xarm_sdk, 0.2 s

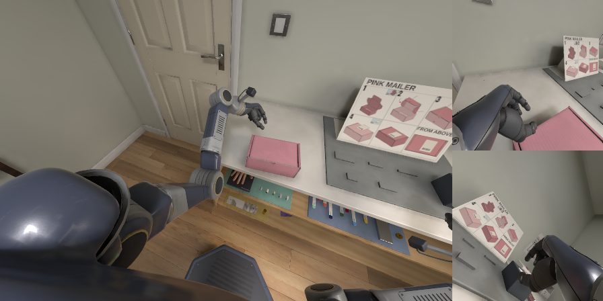R 500 -542 128, 74 -37 -57, 61 -1 79, 13, tips 15 27 125, 15 67 125, 6 43 74, -10 40 66, -21 39 60. L 652 72 145, -6 -67 -74, -100 9 0, 13, tips 15 -27 124, 15 -67 125, 7 -43 75, -10 -40 66, -22 -39 60. Base. Head 22 50. Camera 105 28 586, 59 24 -77, 38 -93 0
right.set_servo_cartesian([499.8, -541.8, 127.9, 125.6, 12.4, 72.2])
right.set_gripper_position(119)
right.move_thumb(15.3, 26.6, 124.6)
right.move_index(15.3, 66.8, 125.4)
right.move_middle(6.4, 43.3, 74.0)
right.move_ring(-9.6, 40.3, 65.9)
right.move_little(-21.3, 38.9, 59.6)
left.set_servo_cartesian([651.9, 72.2, 145.2, 179.9, -42.2, -95.1])
left.set_gripper_position(118)
left.move_thumb(15.0, -26.7, 124.1)
left.move_index(15.4, -66.9, 125.2)
left.move_middle(6.7, -43.2, 74.6)
left.move_ring(-10.0, -40.3, 66.4)
left.move_little(-21.7, -39.0, 59.9)
base.move(0.0, 0.0, 0.0)
head.move(22.2, 50.0)

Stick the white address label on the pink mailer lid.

right.set_servo_cartesian([499.6, -594.8, 126.0, 121.0, 13.7, 67.9])
right.move_thumb(15.4, 26.3, 124.6)
right.move_index(15.0, 67.1, 125.4)
right.move_middle(6.3, 43.3, 74.0)
right.move_ring(-9.7, 40.5, 65.6)
right.move_little(-21.0, 38.9, 59.7)
left.set_servo_cartesian([651.8, 72.4, 145.1, 179.9, -42.2, -95.1])
left.set_gripper_position(124)
left.move_thumb(15.0, -25.8, 124.4)
left.move_index(15.3, -67.2, 125.2)
left.move_middle(6.6, -43.1, 74.1)
left.move_ring(-10.1, -39.6, 65.9)
left.move_little(-21.4, -38.4, 59.3)
base.move(0.0, -0.1, 0.0)
